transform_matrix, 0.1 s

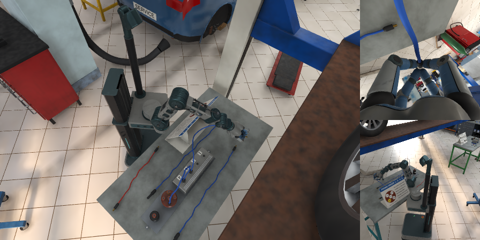R 699 -189 203, 73 4 -69, 69 2 73, 10, tips 0 -20 155, 20 0 156, 0 9 150, -8 0 149. Base. Camera 264 -809 1363, 1 52 -86, 100 6 4
matrix: -0.044 0.687 0.725 0.699 0.999 0.024 0.038 -0.189 0.008 0.726 -0.688 0.203; gripper: 0.010; thumb: 0.000 -0.020 0.155; index: 0.020 0.000 0.156; middle: 0.000 0.009 0.150; ring: -0.008 0.000 0.149
base: 0.000 0.000 0.000

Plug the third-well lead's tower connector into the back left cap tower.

matrix: 0.165 0.681 0.713 0.681 0.980 -0.195 -0.041 -0.215 0.111 0.706 -0.700 0.217; gripper: 0.000; thumb: 0.000 0.002 0.142; index: -0.016 0.000 0.130; middle: 0.000 -0.013 0.134; ring: 0.013 0.000 0.133
